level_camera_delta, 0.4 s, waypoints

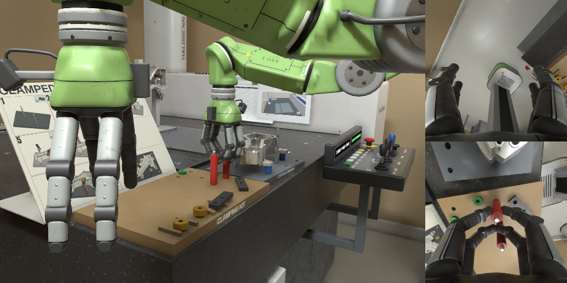R 27 228 898, 0 100 0, 77 0 -64, 11, tips 19 -12 146, 18 15 146, -18 4 143, -18 -6 143. L -108 132 343, 0 100 0, -9 0 100, 126, tips 18 74 147, 18 -74 147, -18 -74 147, -18 74 147. Base. Camera 1157, 0 20 98, 100 -2 0

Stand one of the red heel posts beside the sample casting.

R500476523500503500489t500521489i500468483m500478486r500522487 L500500500 B500500500
